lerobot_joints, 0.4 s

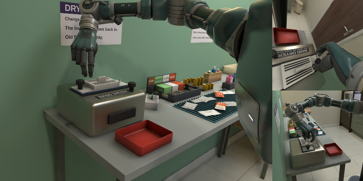R joints 116 60 -124 72 -38 88 85, 514 -337 189, -3 -1 -100, -19 98 -1, 38, tips 15 20 124, 24 73 126, 6 73 126, -10 40 66, -21 39 60. Torso joints 706. Base. Camera 221 382 372, 17 -94 -30, -98 -20 8
{"j1.pos": 115.7, "j2.pos": 59.8, "j3.pos": -123.5, "j4.pos": 71.6, "j5.pos": -38.4, "j6.pos": 88.4, "j7.pos": 84.5, "grip.pos": 40, "thumb_x.pos": 14.7, "thumb_y.pos": 20.0, "thumb_z.pos": 124.4, "index_x.pos": 23.7, "index_y.pos": 73.1, "index_z.pos": 125.7, "middle_x.pos": 5.9, "middle_y.pos": 72.8, "middle_z.pos": 125.6, "ring_x.pos": -9.7, "ring_y.pos": 39.8, "ring_z.pos": 66.4, "little_x.pos": -21.0, "little_y.pos": 38.7, "little_z.pos": 60.0, "t1.pos": 706.2, "forward.pos": 0.0, "left.pos": 0.0, "turn_left.pos": 0.0}

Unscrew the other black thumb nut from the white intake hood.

{"j1.pos": 121.1, "j2.pos": 68.3, "j3.pos": -124.7, "j4.pos": 87.0, "j5.pos": -50.2, "j6.pos": 61.6, "j7.pos": 126.5, "grip.pos": 40, "thumb_x.pos": 14.6, "thumb_y.pos": 19.7, "thumb_z.pos": 124.3, "index_x.pos": 23.6, "index_y.pos": 73.1, "index_z.pos": 125.7, "middle_x.pos": 5.8, "middle_y.pos": 72.9, "middle_z.pos": 125.6, "ring_x.pos": -9.7, "ring_y.pos": 40.3, "ring_z.pos": 65.8, "little_x.pos": -20.8, "little_y.pos": 38.6, "little_z.pos": 60.0, "t1.pos": 705.2, "forward.pos": -0.1, "left.pos": 0.0, "turn_left.pos": 0.0}
